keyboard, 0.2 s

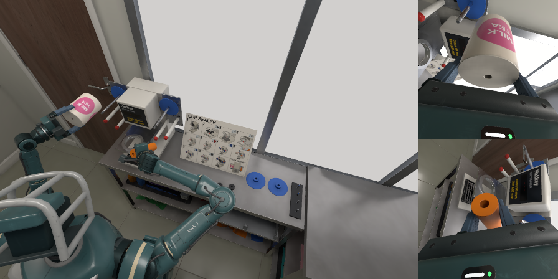R -309 771 571, -50 55 66, -10 -80 59, 37. L -583 665 685, 67 0 74, 0 -100 0, 99. Base. Camera 1077, 2 76 64, 100 -3 0

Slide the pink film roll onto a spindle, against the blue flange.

R> d2 w9 i4 q4 l5 x9 L> d1 f46 w3 x10
